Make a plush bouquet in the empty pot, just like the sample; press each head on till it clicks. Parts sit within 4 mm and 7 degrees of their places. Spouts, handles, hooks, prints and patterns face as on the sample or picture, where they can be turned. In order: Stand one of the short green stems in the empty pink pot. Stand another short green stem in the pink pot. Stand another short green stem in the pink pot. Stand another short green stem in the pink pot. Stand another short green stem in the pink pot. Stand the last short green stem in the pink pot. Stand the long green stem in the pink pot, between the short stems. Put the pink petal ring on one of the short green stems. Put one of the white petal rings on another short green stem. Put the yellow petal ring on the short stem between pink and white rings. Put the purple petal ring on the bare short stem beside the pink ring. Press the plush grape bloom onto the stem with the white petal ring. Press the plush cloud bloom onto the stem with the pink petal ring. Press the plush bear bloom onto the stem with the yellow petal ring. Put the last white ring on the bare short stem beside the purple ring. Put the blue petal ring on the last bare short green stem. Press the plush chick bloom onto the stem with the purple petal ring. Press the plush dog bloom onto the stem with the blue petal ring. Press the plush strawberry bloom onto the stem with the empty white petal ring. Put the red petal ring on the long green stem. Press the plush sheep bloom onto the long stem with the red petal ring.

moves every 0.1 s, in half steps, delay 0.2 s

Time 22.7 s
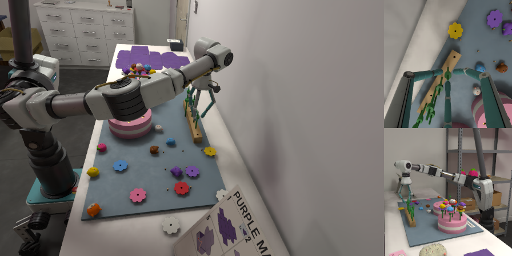C538 R515633446500600500402500481032t500478700i519511699m480511699e457577379

hold
Rt500505500i496497500m504498500
Ri492495500m509495500
Rt500505500i497498500m504498500
Rt500505500i496498500m504498500
Rt500502500
Rt500507498i490494497m510494497
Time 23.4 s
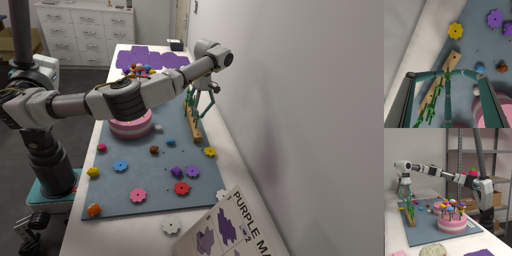C538 R515633446500600500402500482019t500484700i514508699m486508699e457577379

R496498502t500512495i483490493m518490493
Rt500516494i480488491m521488491
hold
Rt500514495
R499484502
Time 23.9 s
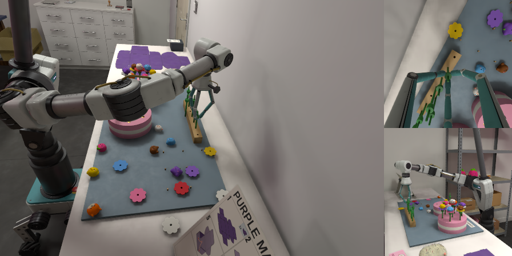C538 R515633446500600500402500481014t500487698i512507699m488507699e457577379

R499458502
R487424503
R469398506
R438400509
R405422513
R377452516
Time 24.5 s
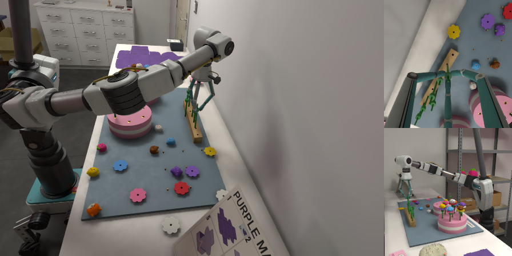C538 R512619447500600501402500481014t500487698i512507699m488507699e455570381

R362472517
R357482518
R353488520
R353488520e470456468
R353488520e467450471
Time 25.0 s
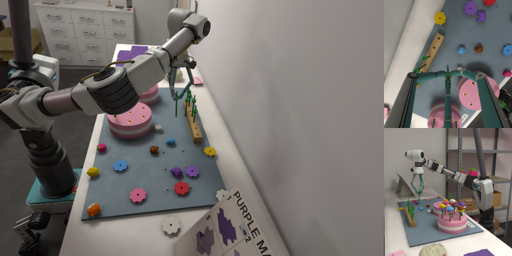C538 R482612450501600500402501481014t500487698i512507699m488507699e452566371

R353488520
R354490521
R357490520
R356488519
R354490518
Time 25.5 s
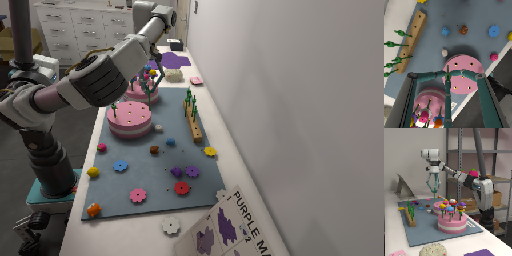C538 R452610454501600500402501482014t500487698i512507699m488507699e446557368

R356494519e484468513
R370502518e485470521
R393512514
R427516510
R461512507
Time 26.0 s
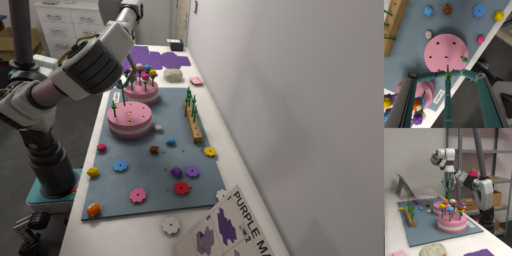C538 R427610458501600500402501481014t500487698i512507699m488507699e443550372

hold
hold
hold
hold
hold
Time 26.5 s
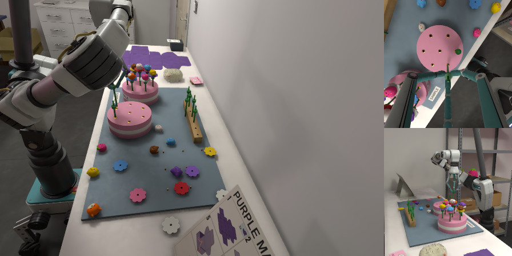C538 R422612458500600500402500481014t500487698i512507699m488507699e443550373

Rt500513496m520488491
hold
hold
R497500500
R494506501
R494510501
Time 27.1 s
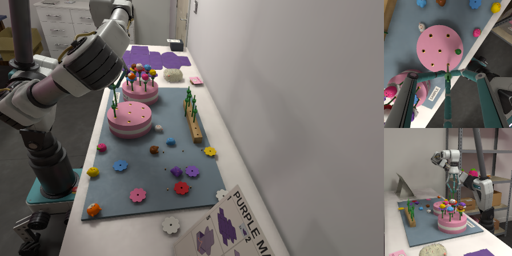C538 R422612458500600500402500481014t500487699i512507699m488506699e443550373

R494512501
R496512502
R496512502
R496514502
R497514503
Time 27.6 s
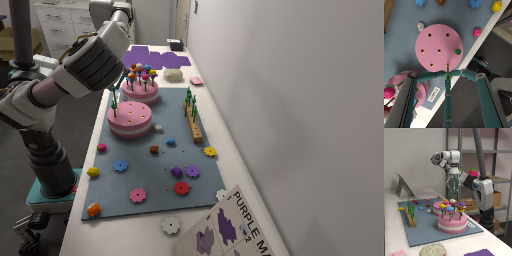C538 R422614458500600500402500481014t500487699i512507699m488506699e444551373

R499514502
R499514502
R497514500
R497512500
R499512502
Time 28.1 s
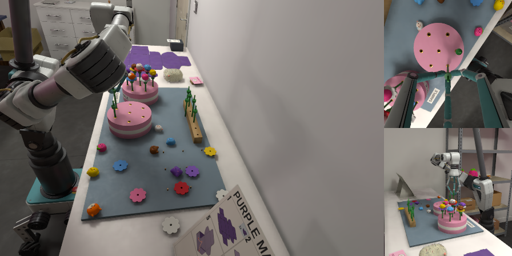C538 R422617458500600500402500481014t500487699i512507699m488506699e445552373

R499512502
R499514502
R499514502
R499514502
R497512503
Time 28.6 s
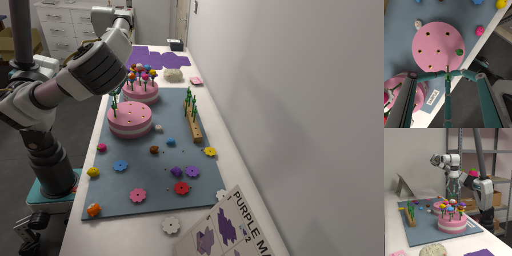C538 R422620458500600500402500481014t500487699i512507699m488506699e445554373

R497512503
R497512503
R499514502
R499514502
R499514502
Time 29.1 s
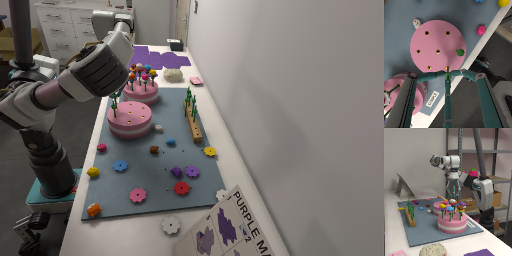C538 R422623458500600500402500481014t500487699i512507699m488506699e446555373

R499512502
hold
hold
hold
Rt500509497i486492494m514491494
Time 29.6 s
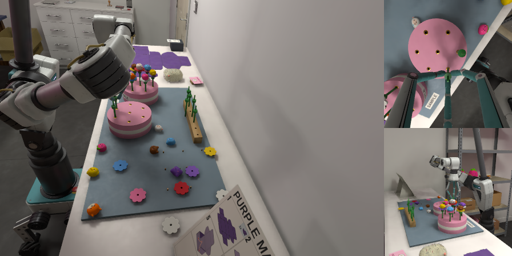C538 R422626458500600500402500482014t500486699i512507699m488506699e447556373

Rt500503499i496498498m504497498
Rt500499500i501500500m499500500
Rt500499500i501501500m499501500
Rt500498500i502501500m499501500
Rt500498500i502501500m498501500
Rt500494500i505503500m495503500
Rm495503500
Rm496503500
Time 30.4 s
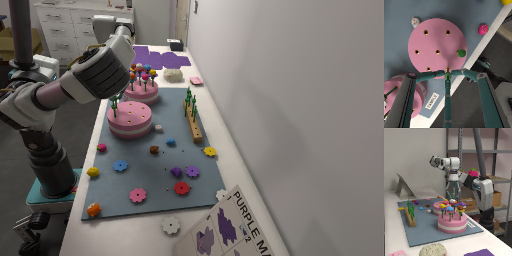C538 R422626458500600500402500481020t500483699i515508699m486508699e447556373

hold
Ri501501501
Rt500499501
R497492500
R499472502
R504450501
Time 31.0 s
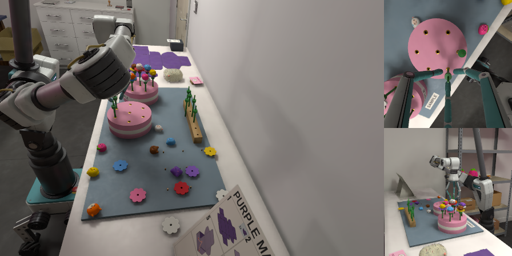C538 R422626458500600500402500481032t500477700i519511700m481511699e447556373

R530434501
R560436502498498499500e493494487
R594456502498496499500e502510481
R617480502498494499500e510522488
R628496501500494500500e516532490
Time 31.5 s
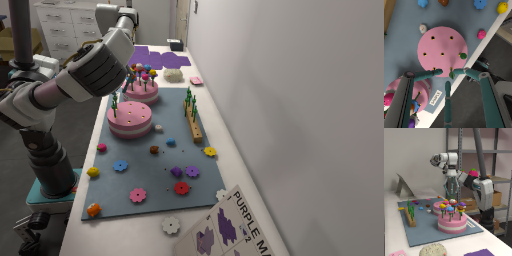C538 R433615458500600500402500480032t500477700i519512700m481511699e445554372

R634504500500492500500
R634504500498492499500
R634506500500490497500
R632506502500490497500
R632506502500490497500
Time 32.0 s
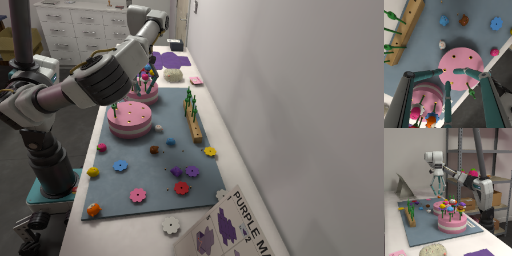C538 R458615458499600500403499475032t500477700i519512700m481511699e449560372

R631506501500490497500
R631506501500490497500e516518534
R632506499500492497500e517518542
R634506500500492497500e517518552
R631508501e516518559
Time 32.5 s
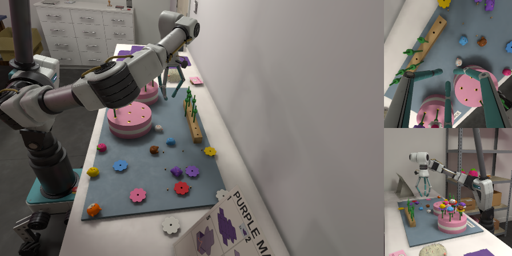C538 R489617457499600500405499468032t500477700i519512700m481511699e453565378

R625512501500494497500
R600520501
R573524502
R540520502
hold
